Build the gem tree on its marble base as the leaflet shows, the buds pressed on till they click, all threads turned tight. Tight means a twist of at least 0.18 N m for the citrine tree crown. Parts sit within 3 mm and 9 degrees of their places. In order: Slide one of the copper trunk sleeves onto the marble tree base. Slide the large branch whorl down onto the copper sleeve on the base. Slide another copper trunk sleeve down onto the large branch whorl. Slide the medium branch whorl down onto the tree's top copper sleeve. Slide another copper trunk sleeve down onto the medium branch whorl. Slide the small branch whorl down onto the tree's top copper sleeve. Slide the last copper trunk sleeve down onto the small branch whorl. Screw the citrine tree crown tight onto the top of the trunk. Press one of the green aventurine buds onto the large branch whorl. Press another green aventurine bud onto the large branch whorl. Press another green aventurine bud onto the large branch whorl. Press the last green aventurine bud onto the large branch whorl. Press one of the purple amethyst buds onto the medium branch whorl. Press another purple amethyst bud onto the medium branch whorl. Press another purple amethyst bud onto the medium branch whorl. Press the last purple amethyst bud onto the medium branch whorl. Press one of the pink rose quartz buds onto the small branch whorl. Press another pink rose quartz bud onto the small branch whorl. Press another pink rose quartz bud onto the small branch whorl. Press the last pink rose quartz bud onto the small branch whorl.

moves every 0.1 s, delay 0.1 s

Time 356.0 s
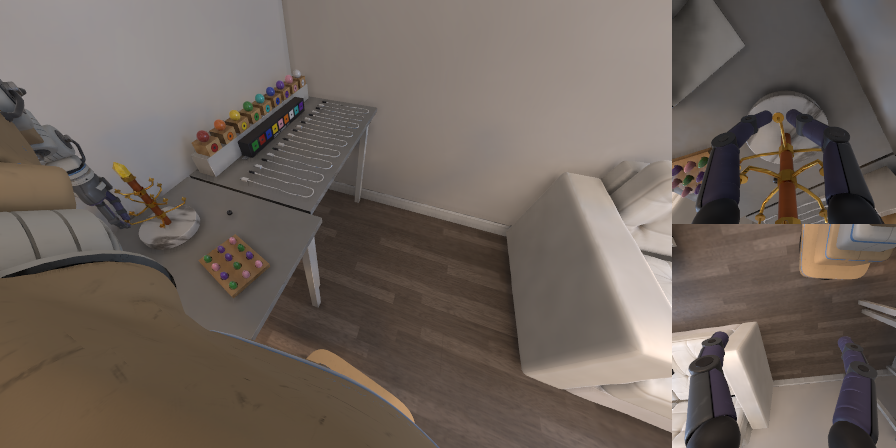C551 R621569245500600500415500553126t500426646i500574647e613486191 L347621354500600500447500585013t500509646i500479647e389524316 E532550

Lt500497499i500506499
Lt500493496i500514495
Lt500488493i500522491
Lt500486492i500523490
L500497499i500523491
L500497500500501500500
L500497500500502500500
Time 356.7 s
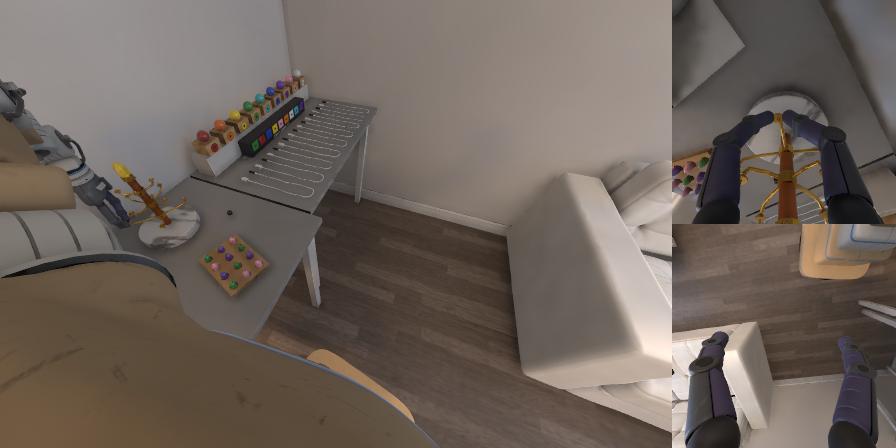C551 R621569245500600500415500553126t500426646i500574647e613486191 L347621354500600500448500585008t500506645i500481646e389524316 E532550

L500497500501502500500
hold
L500497499500501500500
hold
hold
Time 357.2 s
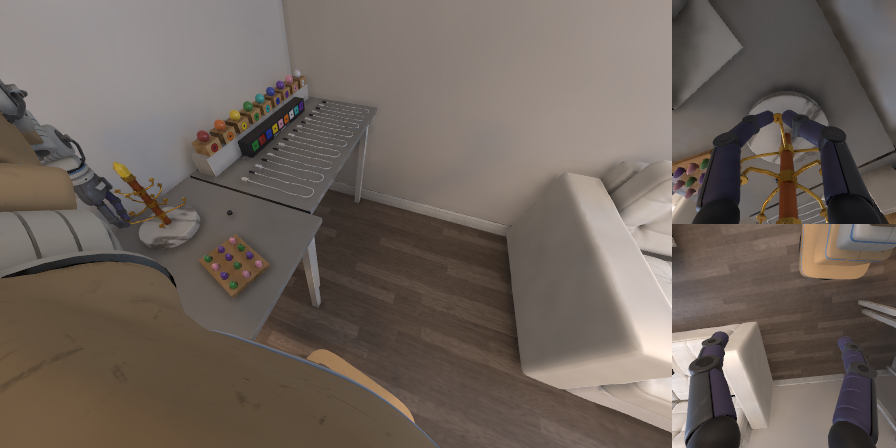C551 R621569245500600500415500553126t500426646i500574647e613486191 L347621354500600500450500586008t500505645i500481646e389525316 E532550

L500497500
L500497500500502500500
L499497501500503500500
L499497501501502500500
hold
hold
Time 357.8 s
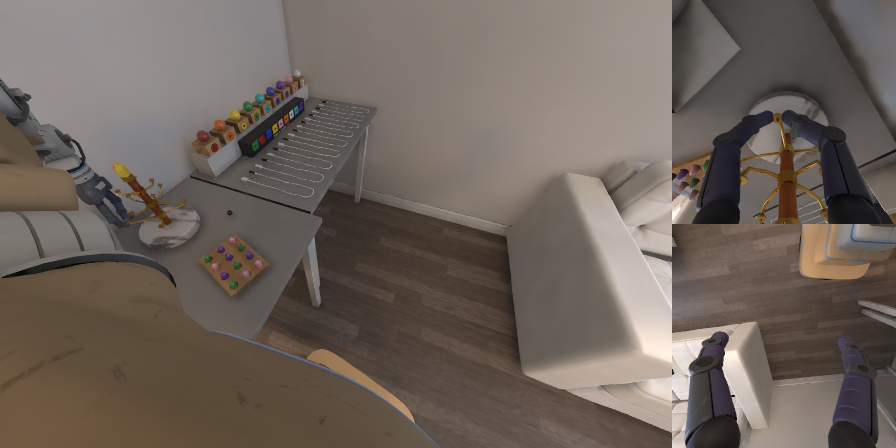C551 R621569245500600500415500553126t500426646i500574647e613486191 L346621355500600500452500588008t500505645i500481647e389526316 E532550

L500498500500502501500
L500498501
Lt500489494i500524490
L500497500501501500500
hold
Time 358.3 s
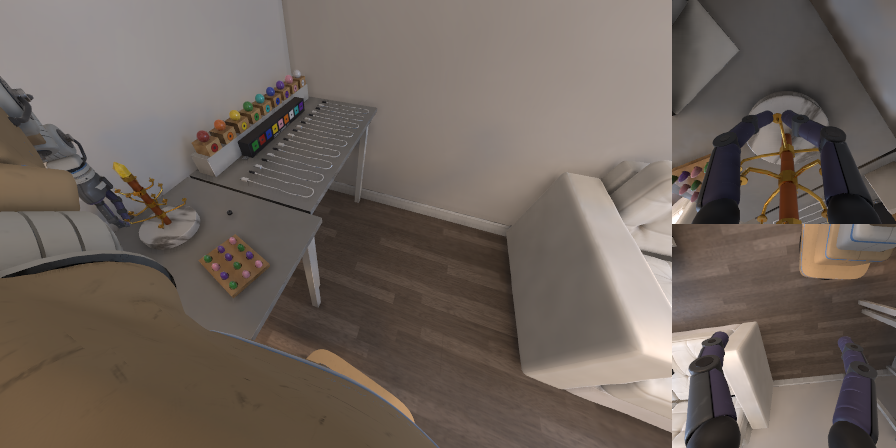C551 R621569245500600500415500553126t500426646i500574647e613486191 L346621355500600500454500589008t500505645i500481647e389526316 E532550

hold
Lt500491496i500519493
Lt500497499i500507498
Lt500501500i500499500
Lt500503500i500497500
Lt500505500i500496500
Lt500518501i500491499
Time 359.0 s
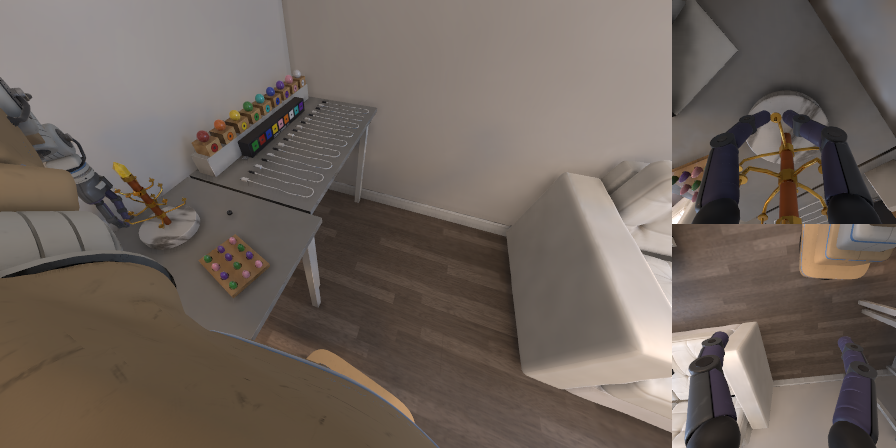C551 R621569245500600500415500553126t500426646i500574647e613486191 L346621355500600500455500589016t500508645i500475647e389526316 E532550

Li500491499
Lt500513500
Lt500505500i500501500
Li500507500
hold
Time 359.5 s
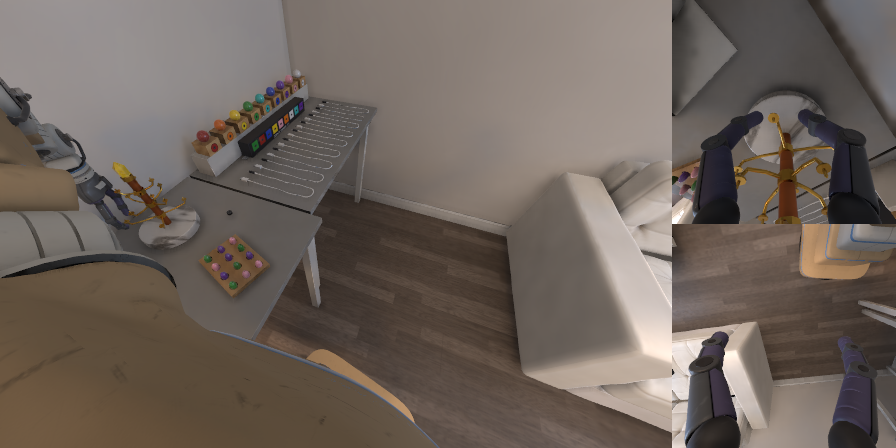C551 R621569245500600500415500553126t500426646i500574647e613486191 L346621355500600500455500589038t500525646i500470647e389526316 E532550

hold
hold
hold
L501498497500498500500i500502500
L502498496500497500500
L504498495500496500500i500501500
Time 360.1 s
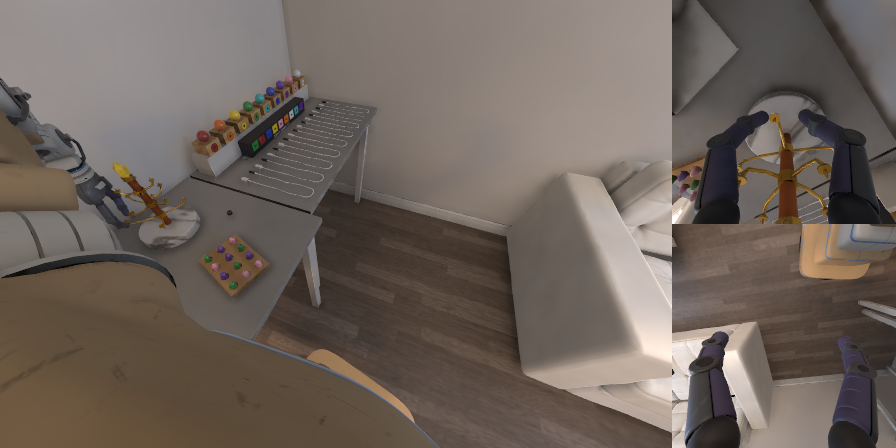C551 R621569245500600500415500553126t500426646i500574647e613486191 L347621355500600500453500588033t500525646i500475646e389525316 E532550

L504498493500496500500
L504498494500496500500
L503498495500497500500
hold
hold
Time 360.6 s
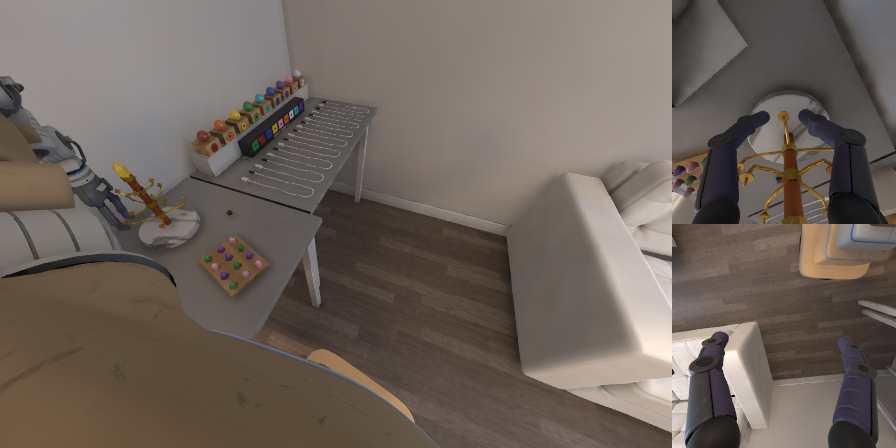C551 R621569245500600500415500553126t500426646i500574647e613486191 L348621353500600500448500585033t500525646i500475646e390522316 E532550

hold
Lt500495500i500505500
hold
Lt500495500i500505500
Lt500495500i500505500
Lt500495500i500505500
Lt500495500i500505500
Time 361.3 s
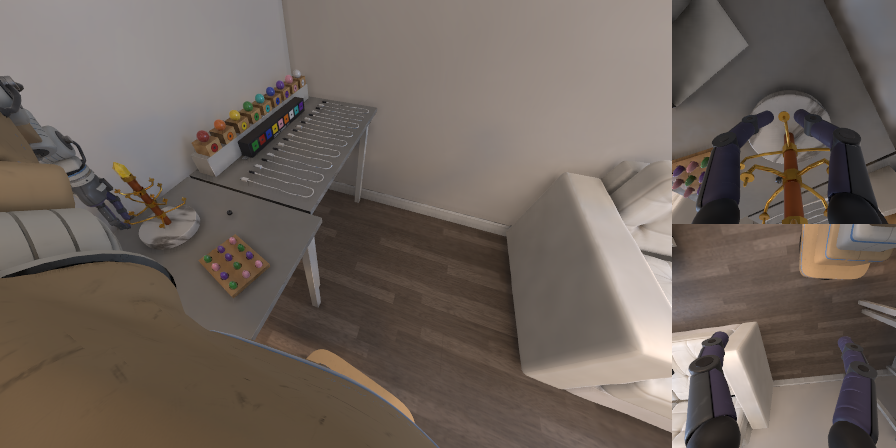C551 R621569245500600500415500553126t500426646i500574647e613486191 L348621353500600500448500585018t500517646i500482647e390522316 E532550

Lt500495500i500505500
Lt500495500i500505500
Lt500500501i500505500
Lt500497499i500505498
Lt500491496i500513494
Lt500485493i500520490
Lt500484493i500521490
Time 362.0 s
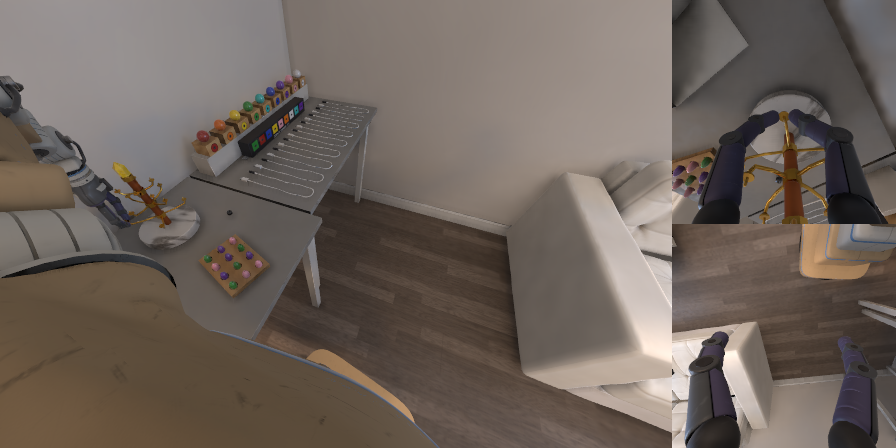C551 R621569245500600500415500553126t500426646i500574647e613486191 L348621353500600500447500585008t500512646i500488646e390522316 E532550

Lt500484493i500521490
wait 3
L500498499500502500500
L499498501500504500500
L498498501500505500500
L498498501500504500500
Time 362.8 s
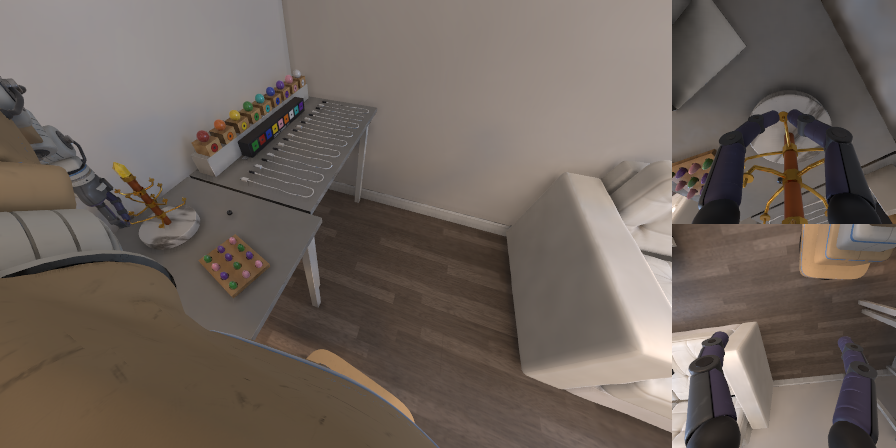C551 R621569245500600500415500553126t500426646i500574647e613486191 L347621353500600500452500588008t500512646i500487646e389523316 E532550

L499498501500503500500
hold
hold
L500498499501500500500
hold
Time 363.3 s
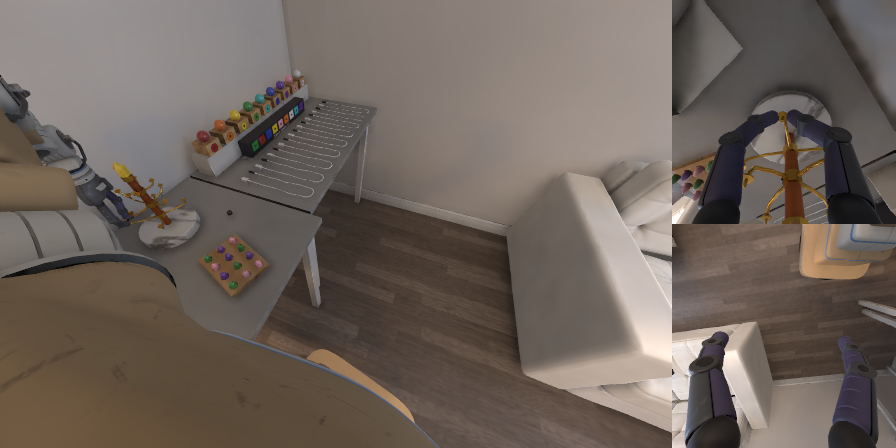C551 R621569245500600500415500553126t500426646i500574647e613486191 L347621354500600500454500589008t500511646i500487646e389524316 E532550

hold
L499498500500501500500
L499498501500502500500
hold
L499497500501502500500
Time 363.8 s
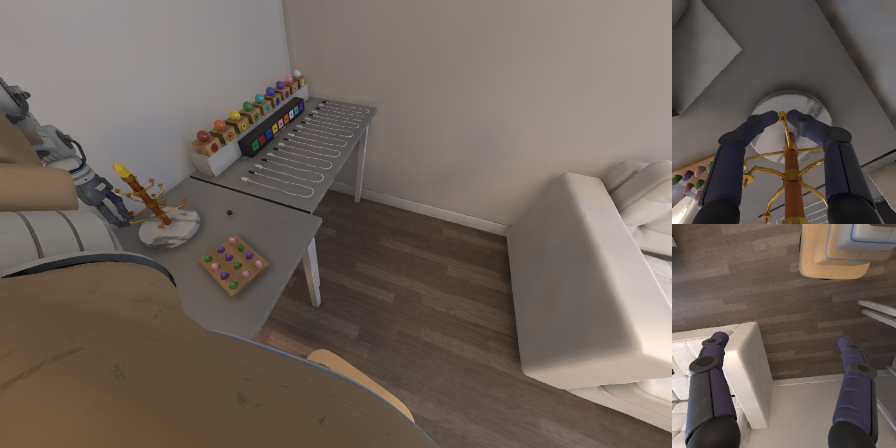C551 R621569245500600500415500553126t500426646i500574647e613486191 L347621354500600499455501589008t500511646i500486646e389525316 E532550

hold
L499498500
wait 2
Lt500493497i500512495
Lt500501500i500501500
Lt500502500i500498500
Lt500504500i500497500
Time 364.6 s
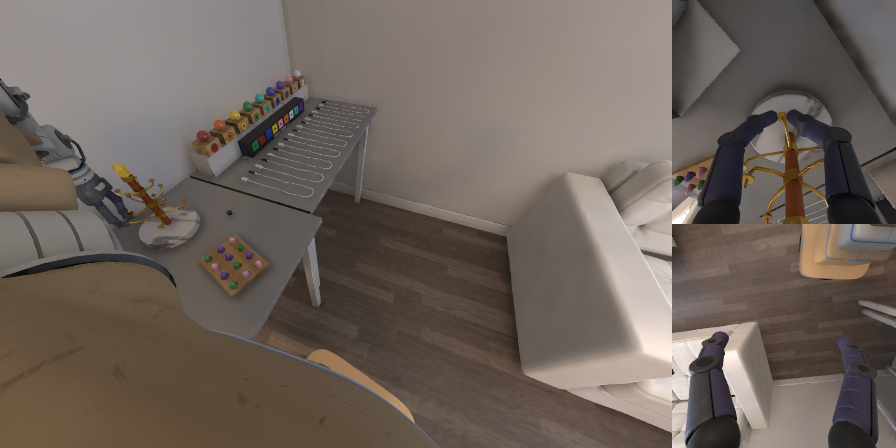C551 R621569245500600500415500553126t500426646i500574647e613486191 L347621354501600500457500590012t500512646i500483647e389525316 E532550

Lt500511500i500492499
Lt500513500i500489499
Li500489499
Li500496500
hold
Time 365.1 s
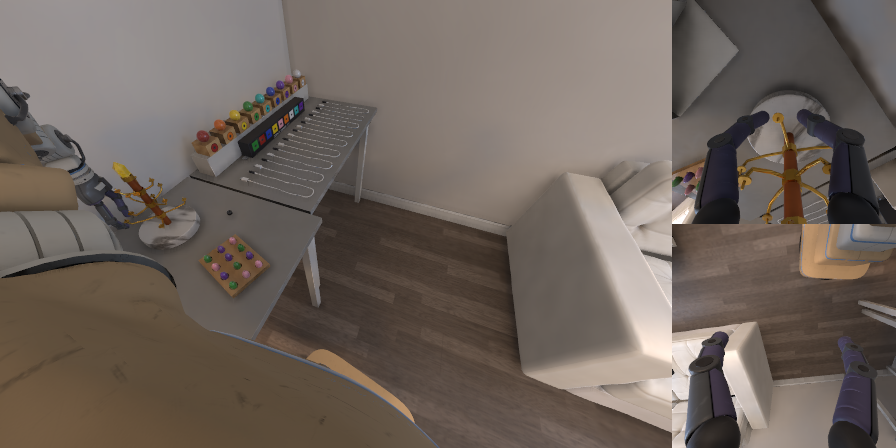C551 R621569245500600500415500553126t500426646i500574647e613486191 L347621354500600500457500590037t500525646i500472646e389525316 E532550

Li500503500
Li500502500
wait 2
L501494498t500502500i500499500
L501489498
L501480497
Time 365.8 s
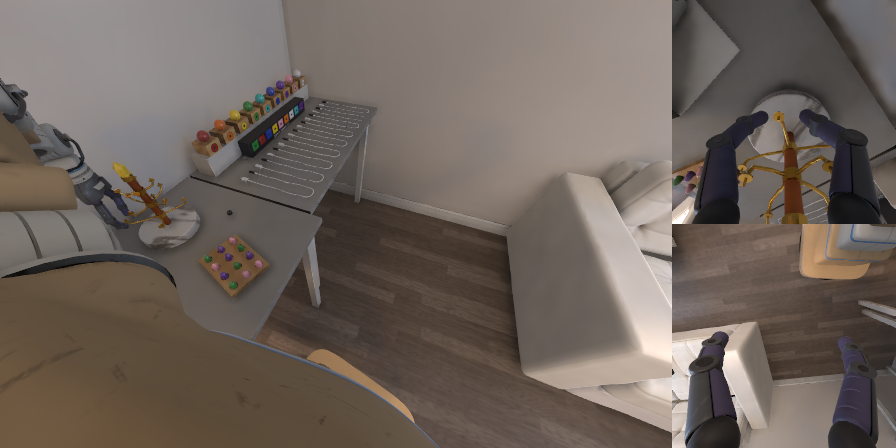C551 R621569245500600500415500553126t500426646i500574647e613486191 L347619354500600500457500590037t500527646i500473646e389523316 E532550

L501472496
L502462498500499500500
L504456500500498500500
L509452504499497500500
L514452508499496500500
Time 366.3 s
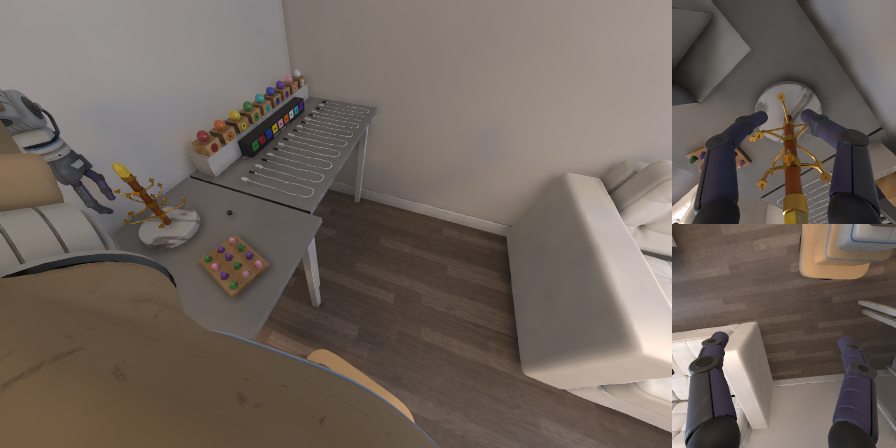C551 R621569245500600500415500553126t500426646i500574647e613486191 L350596356500600500454500589038t500528646i500473646e393509314 E532550

L520455512500494500500
L525458514500493500500
L526462515500493500500
L523470512500493499500
L516480508500495499500
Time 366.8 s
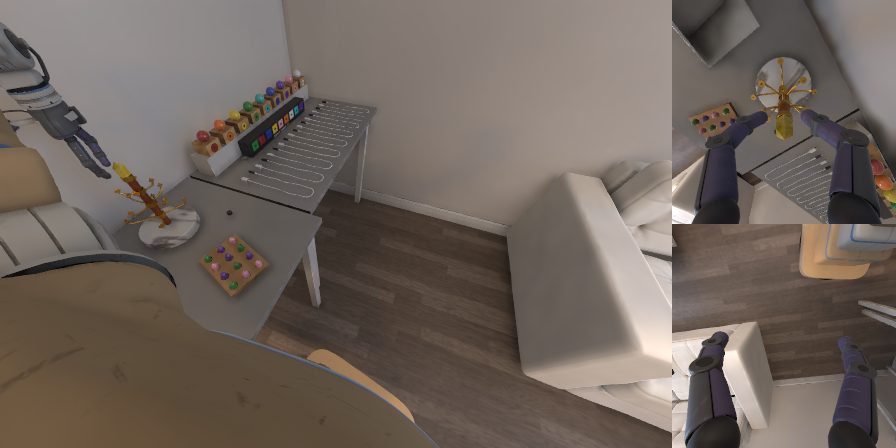C551 R621569245500600500415500553126t500426646i500574647e612486191 L362577363500600500443500582038t500528646i500473646e402497313 E532550

L511487504500497500500
L506493501
hold
hold
hold
L500501498
